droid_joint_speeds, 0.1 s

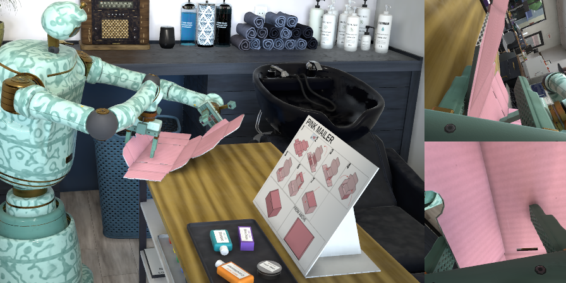R joints 94 21 -82 103 135 -122 33, 435 -45 22, -17 0 -99, 99 3 -17, 80. L joints 81 37 -73 63 -39 67 -58, 653 110 88, 14 -98 -10, -58 -16 80, 49. Torso joints 222. Base. Camera 996 -1985 741, -15 94 -32, 98 17 4

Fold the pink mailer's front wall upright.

[-0.04, 0.08, -0.01, 0.51, -0.65, 0.15, 0.25, 0.34, 0.11, 0.27, 0.02, 0.57, -0.24, -0.10, -0.23, 0.45, 0.000, 0.000, 0.000, 0.00]
